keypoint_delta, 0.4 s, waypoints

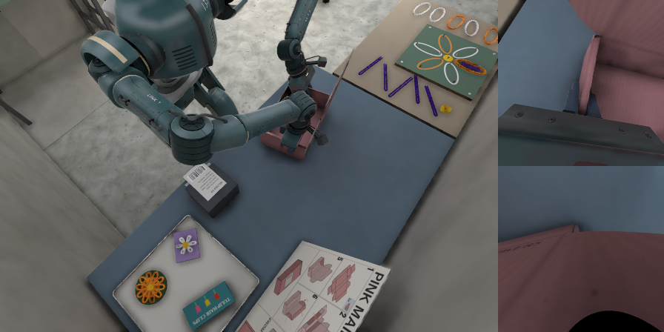R 114 735 424, -1 100 0, -47 -1 -88, 9. L 205 752 642, 47 85 -24, -45 0 -89, 9. Base. Camera 782, -3 90 44, 100 4 0

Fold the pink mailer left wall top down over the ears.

R501500501499501498504501506 L499518495501502499515496535
